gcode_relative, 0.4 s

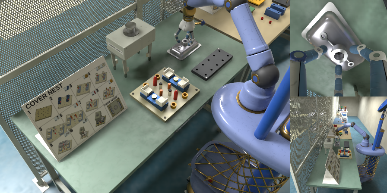R 601 -165 67, -1 0 -100, -34 94 0, 57, tips 0 -37 146, 31 18 146, -31 18 147. Base. Camera -167 977 1146, 45 -47 -76, -72 -70 0

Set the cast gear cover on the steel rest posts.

G91 G1 X0.2 Y0.4 Z-7.3
